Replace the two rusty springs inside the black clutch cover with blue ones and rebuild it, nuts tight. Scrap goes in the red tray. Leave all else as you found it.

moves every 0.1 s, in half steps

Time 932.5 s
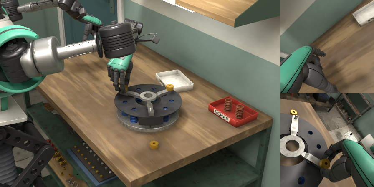C529 R485675582500600500454500411020t514529624i524564626m507563625r490540564l479539558e484609527 L452663659500600500416500445072t516513623i515394624m506457574r490460566l478461559e358637685

R500500500499562498500r500500497e501502480
R499500498500596497500t503516495i498491497m499493497r500500497l501501497
R499500498500614497500r500500497e504506444
R499500498502618499500r500500497l500500498
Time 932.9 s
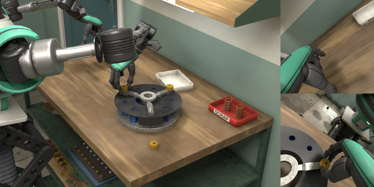C529 R485675582501600500410500457019t514529624i524564625m506562624r490540561l479540555e484610521 L452663659500600500416500445072t516513623i515394624m506457574r490460566l478461559e358637685

R499500498500620500500i499491498m500494499r500500497l500500498e497508415
R496500498500620500500
R496500498502620499500e483502398
R496502498502620499500m500495498r500501498l500501498
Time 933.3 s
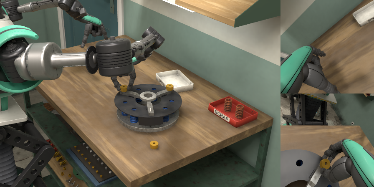C529 R486675582500600499407501538019t514528624i524563625m506562625r490540559l479540553e482612503 L452663659500600500416500445072t516513623i515394624m506457574r490460566l478461559e358637685

R496502498502620499500e466500394
R496502498499618498500
R496502498499612498500r499501499l500501499
R496504498500608497500
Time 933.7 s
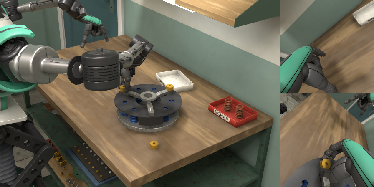C529 R486675582500600499462501593019t513529624i524562625m506562625r490541557l478541551e475612484 L452663659500600500416500445072t516513623i515394624m506457574r490460566l478461559e358637685

R496504498500600497500t506517496r500502499e465500445 Le501500502
R494504500500594497500e476506463
R494504500499590498500e487520476
R494502500499590498500e496528490 Le500502500
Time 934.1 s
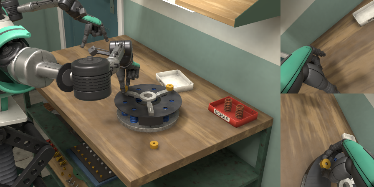C529 R486675582499600499526501596019t513529624i524563625m506563625r490543556l478541551e470614476 L452663659500600500416500445072t516513623i515394624m506457574r490460566l478461559e358637685

R494502500499590498500e508526506 Le502500499
R496502501499596496500
R496502501499604496500
R496502501499612496500
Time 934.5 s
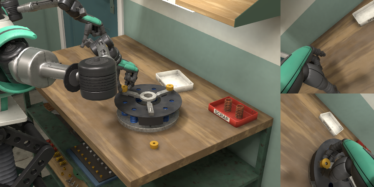C529 R486675582499600500581500558019t513530624i524564626m506563625r490543556l478541551e473616480 L452663659500600500416500445072t516513623i515394624m506457574r490460566l478461559e358637685

R497502503497616497500
R498500501497618497500e547472626
R498500501497618497500
R498500501497620497500t506516495i498490497m500493497r499501500e523474626
